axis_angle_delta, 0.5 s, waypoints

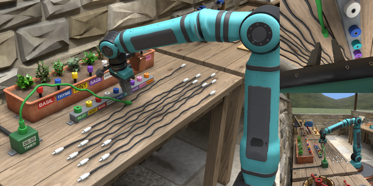R 624 73 872, -4 -28 -96, 99 -15 1, 26. Camera -297 969 1527, 61 -65 -46, -72 -69 1

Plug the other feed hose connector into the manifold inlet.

position: 0.1 0.1 -4.6; rotation: -0.21 0.47 -0.86 1.7
